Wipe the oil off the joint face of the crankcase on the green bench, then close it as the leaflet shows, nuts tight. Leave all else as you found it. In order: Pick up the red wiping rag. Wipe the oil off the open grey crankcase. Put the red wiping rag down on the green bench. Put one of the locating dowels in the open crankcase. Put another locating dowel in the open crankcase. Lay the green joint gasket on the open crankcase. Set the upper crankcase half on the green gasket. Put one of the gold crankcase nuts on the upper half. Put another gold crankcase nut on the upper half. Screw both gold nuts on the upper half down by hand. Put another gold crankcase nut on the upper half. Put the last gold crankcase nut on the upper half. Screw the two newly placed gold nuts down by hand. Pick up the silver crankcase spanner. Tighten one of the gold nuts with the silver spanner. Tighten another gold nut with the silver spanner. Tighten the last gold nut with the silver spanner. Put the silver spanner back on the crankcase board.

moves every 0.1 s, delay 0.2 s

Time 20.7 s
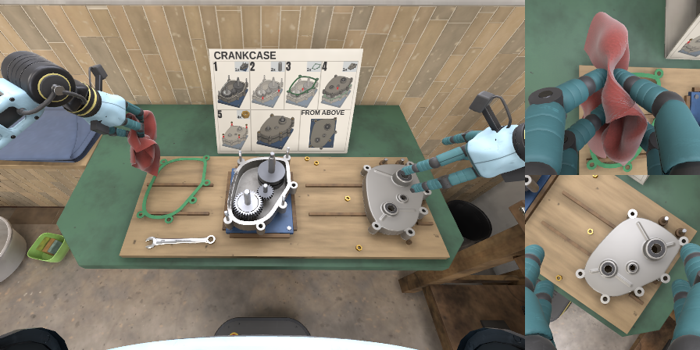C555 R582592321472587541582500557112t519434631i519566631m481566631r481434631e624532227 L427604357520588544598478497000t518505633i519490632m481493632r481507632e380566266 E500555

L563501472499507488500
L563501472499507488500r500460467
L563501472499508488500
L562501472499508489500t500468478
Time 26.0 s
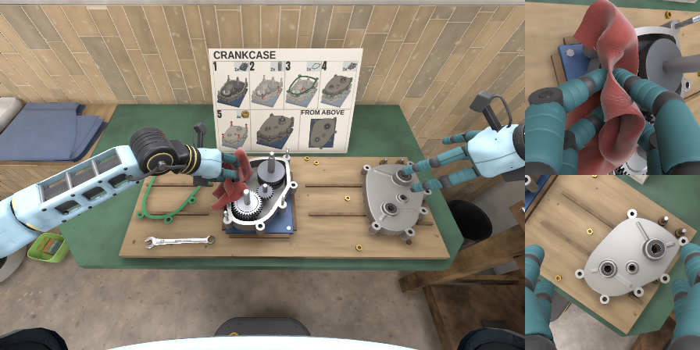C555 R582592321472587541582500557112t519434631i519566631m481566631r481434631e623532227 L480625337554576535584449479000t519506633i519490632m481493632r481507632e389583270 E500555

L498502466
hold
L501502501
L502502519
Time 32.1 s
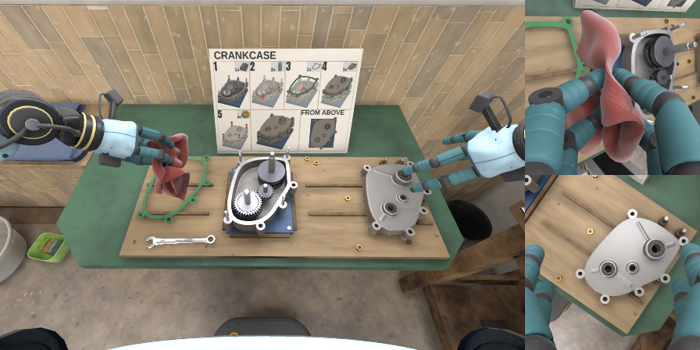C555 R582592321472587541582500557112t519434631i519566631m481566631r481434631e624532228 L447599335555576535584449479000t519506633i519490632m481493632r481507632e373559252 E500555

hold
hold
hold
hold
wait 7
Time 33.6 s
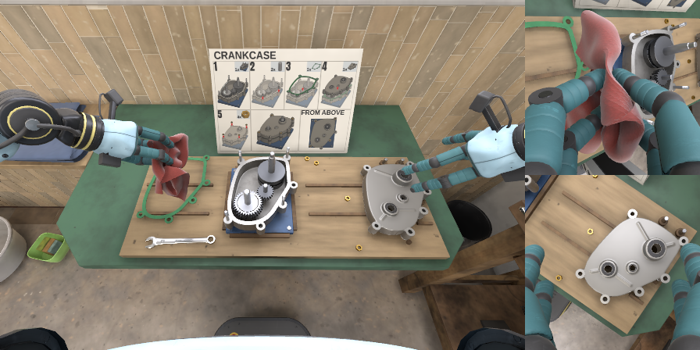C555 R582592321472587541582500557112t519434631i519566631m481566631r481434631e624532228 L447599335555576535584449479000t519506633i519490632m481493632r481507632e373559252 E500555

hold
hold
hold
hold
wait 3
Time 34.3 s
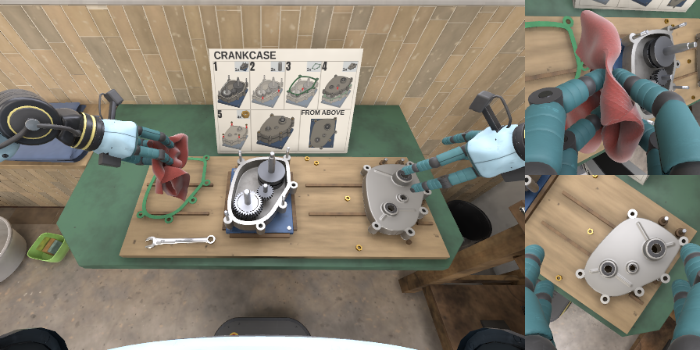C555 R582592321472587541582500557112t519434631i519566631m481566631r481434631e624532228 L447599335555576535584449480000t519506633i519490632m481493632r481507632e373559252 E500555

hold
hold
hold
hold
hold
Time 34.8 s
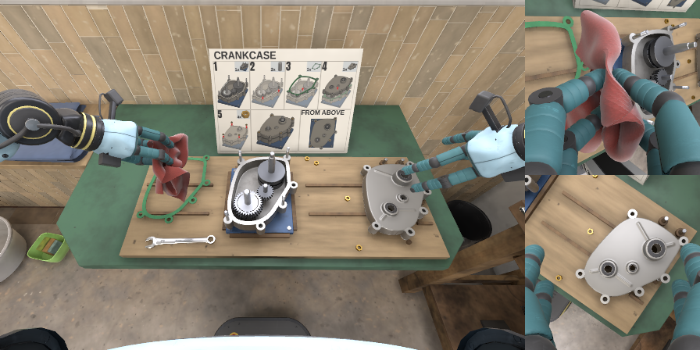C555 R582592321472587541582500557112t519434631i519566631m481566631r481434631e624532228 L447599335555576535584449480000t519506633i519490632m481493632r481507632e373559252 E500555

hold
hold
hold
hold
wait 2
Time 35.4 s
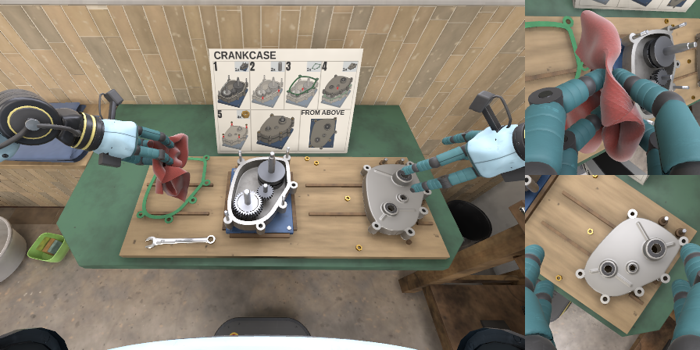C555 R582592321472587541582500557112t519434631i519566631m481566631r481434631e624532228 L447599335555576535584449479000t519506633i519490632m481493632r481507632e373559252 E500555

hold
hold
hold
hold
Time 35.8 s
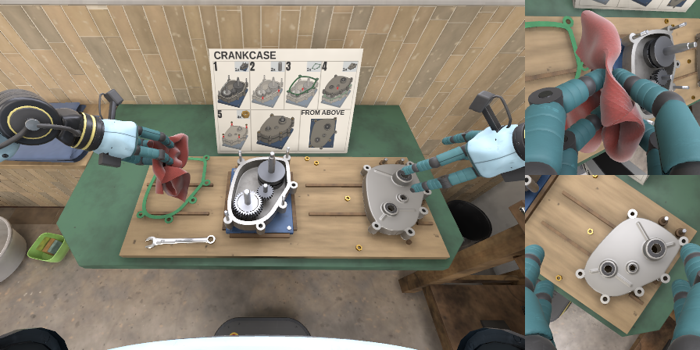C555 R582592321472587541582500557112t519434631i519566631m481566631r481434631e624532228 L447599335555576535584449479000t519506633i519490632m481493632r481507632e373559252 E500555

R501502504500502500500t500512500i500488500m500488500r500512500 L495500502500499501500
R502506510499505500500 L489501506500498503500
R504513523499509500500t500511500i500489500m500489500r500511500 L477503514500496506500
R506520534499513500500t500510499i500490499m500490499r500510499 L466505523500494509500
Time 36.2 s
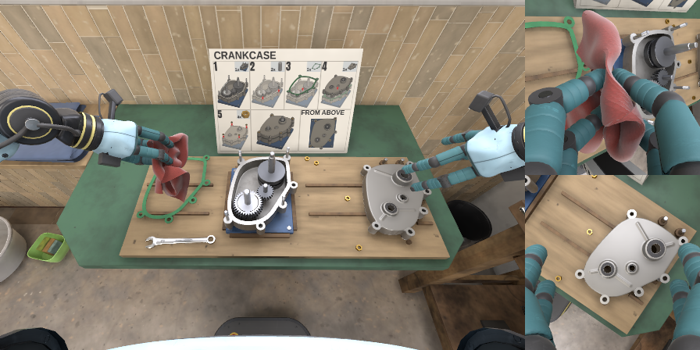C555 R583592323473587542584500555099t519443632i519558632m481558632r481442632e624533229 L445599336553577535585450480000t519506633i519490632m481493632r481507632e374559253 E500555

R509526545499518499500t500511500i500489500m500489500r500511500 L456507530501492512500
R510529551498521499500t500511500i500489500m500489500r500511500 L450508534501491514500
R511531554498522499500t500512500i500489500m500488500r500512500 L446508535501491514500
R511531555499523499500t500512500i500489500m500489500r500511500 L445508535501490515500
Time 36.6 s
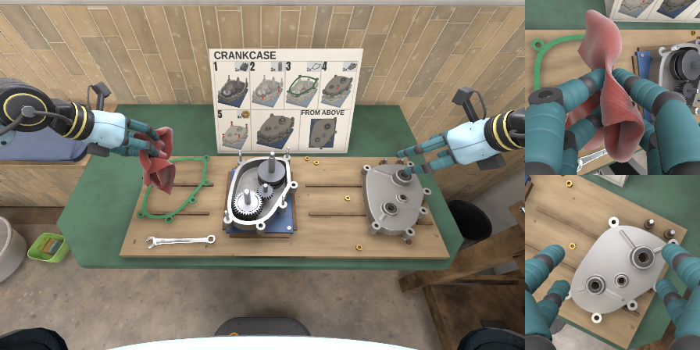C555 R585600337480588544592501539075t519455631i519546631m481546631r481453631e626548242 L432602345541583539591461487000t519505633i519490632m481493632r481507632e374561255 E500555

R510531555499523498500t500512500i500489500m500489500r500511500 L445508534501490515500
R509530553499522498500t500512500i500488500m500488500r500512500 L445509535501490515500
R508531546499519498500t500512500i500488500m500488500r500512500 L445511535501490515500
R506532536500515498500t500512500i500488500m500488500r500512500 L445514535501490515500
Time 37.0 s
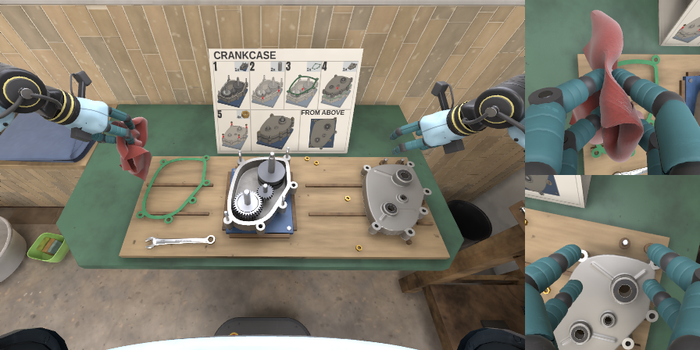C555 R590611356492589545599502514049t519469631i519534631m481534631r481466631e620568259 L413605357522588543597477497000t519505633i519490632m481493632r481507632e377564261 E500555

R504536523501510498500t500505500i500488500m500489500r500512500 L448522534502490515500
R503538512501506498500t500504500i500494500m500494500r500506500 L453532530502491514500
R501534504i500498499m500498499r500502499 L463539523502493512500
R501525500t500507498i500492497m500492497r500507497 L474542516501495509500
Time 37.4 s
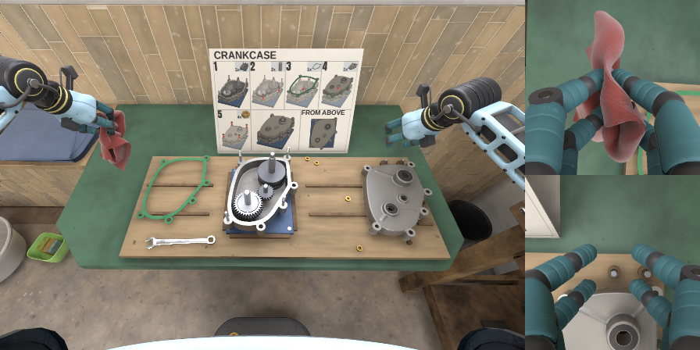C555 R592623366500590544600501500026t519479631i519522632m481522631r481479631e613576267 L394612369504589544599492508000t518505633i519490632m481493632r481507632e382567268 E500555

R500514498t500501500i500498500m500498500r500502500 L486542509
R500506498 L494542503
L498541500
L500540499
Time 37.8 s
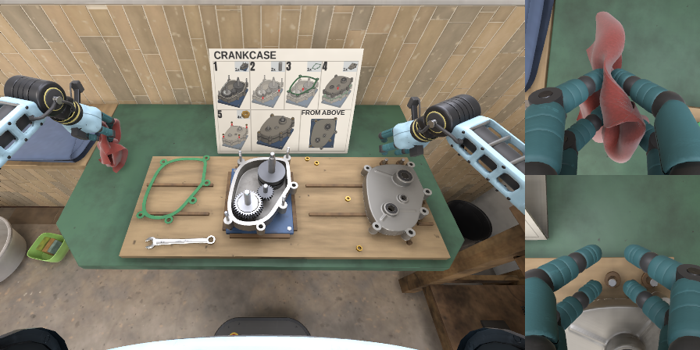C555 R592630366501590545600500499020t519482631i519518631m481518631r481481631e612578267 L387627374496589545599499512000t518505633i519490632m481493632r481507632e386572272 E500555

L500534499
L501525499t500469479m500539468r500461468
L500514498t500481487i500530480m500528480r500472480
Lt500505496i500503495m500500495r500500495
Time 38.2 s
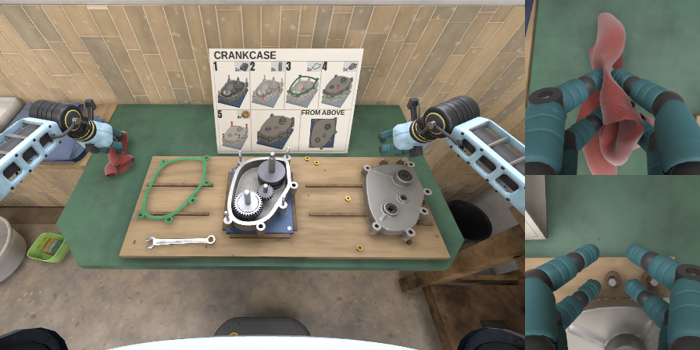C555 R592630366501589545600500499022t519481631i519519631m481519631r481481631e612578267 L387639374495589545599500512000t518505633i519490632m481493632r481507632e388576273 E500555

Lt500521499i500482499m500479499r500521499
Lt500526500i500477500m500475500r500525500
Lt500523501i500477502m500475501r500525501
Lt500510500i500489500m500488500r500512500
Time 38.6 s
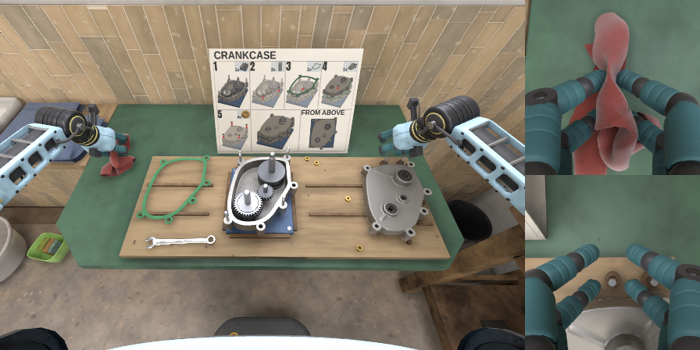C555 R592630366501589545600500499022t519481631i519519631m481520631r481481631e612578267 L387641374495589545599500512025t518521631i519480631m481481631r481520631e388577273 E500555

Lt500502500m500496500r500503500
hold
Lt500499500m500501500
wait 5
R500499498
hold
hold
R501499499
hold
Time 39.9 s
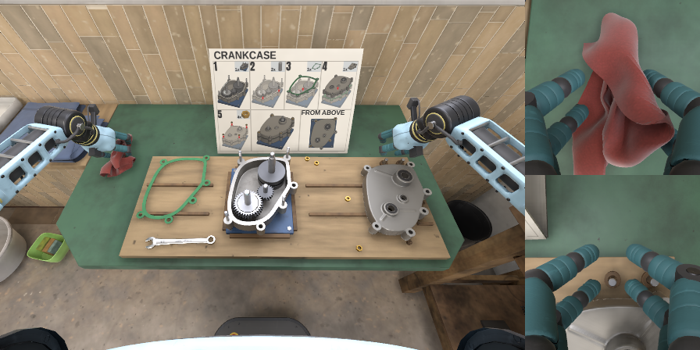C555 R592630366501589545600500499022t519481631i519519631m481520631r481481631e612578267 L387641374495589545599500512046t518531631i519469631m481469631r481531631e388577273 E500555

L501499499t500506500i500494500m500494500r500506500
R500503499 Lt500518500i500482500m500482500r500518500
R499508499 L502498499t500519500i500481500m500481500r500519500
R499513499 L503497499
R500516499 L503497499
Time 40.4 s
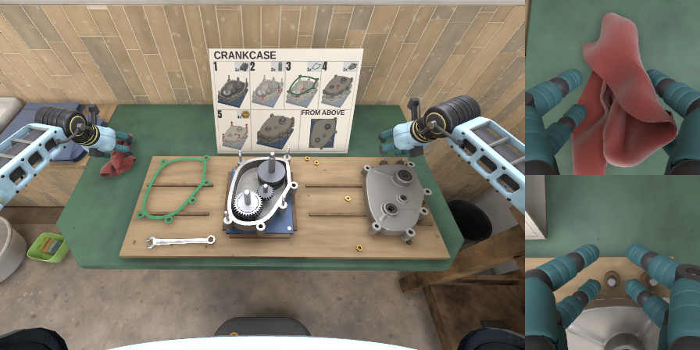C555 R592630366501589545600500499022t519481631i519519631m481520631r481481631e612579267 L387641374495589545599500512065t518541632i519460631m481460631r481539632e388577273 E500555

R500516499 L503497499i500497500
R500514499t500505500i500494500m500494500r500506500 L503497499r500502500
R499508499 L503497499
R500504499t500506500i500494500m500494500 L503497499
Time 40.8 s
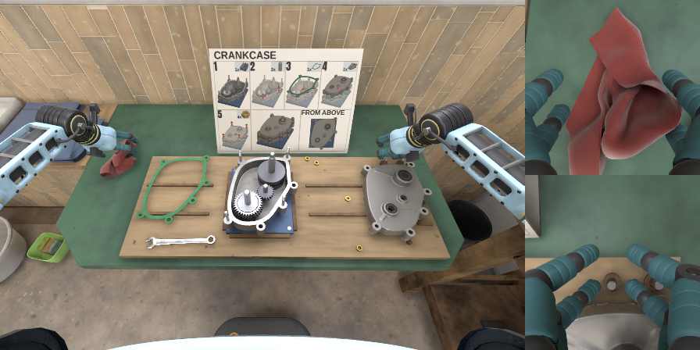C555 R592636366501589545600500499022t519481631i519519631m481519631r481481631e611580267 L388640374495589545599500512084t518550631i519450631m481450631r481550631e388577273 E500555

Rt500506500i500494500m500494500r500506500 L503497498
Rt500505500i500494500m500494500r500506500 L504497498
Rt500506500i500494500m500494500r500506500 L503496498
Rt500506500i500494500m500499500r500501500 L503494499
